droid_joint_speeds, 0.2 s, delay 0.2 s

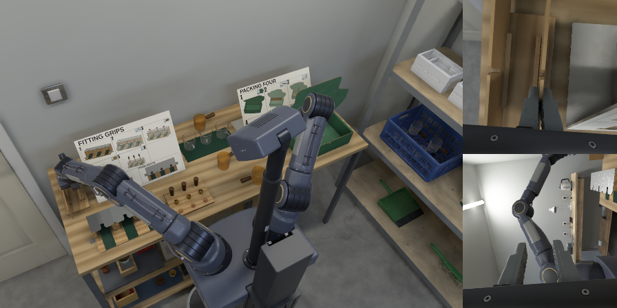R joints 23 29 -2 118 62 92 -61, 361 -123 1147, -1 99 11, 1 11 -99, 32. L joints 25 53 -10 55 1 47 -35, 626 498 933, 31 -1 -95, -3 -100 0, 3. Torso joints 589. Base. Camera -488 423 2323, 54 -34 -77, -48 -88 5

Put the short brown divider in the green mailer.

[-0.32, 0.53, 0.35, -0.27, 0.40, -0.18, -0.15, 0.71, -0.05, -0.36, 0.03, -0.01, 0.01, 0.39, 0.02, 1.00, 0.000, 0.000, 0.000, 0.00]
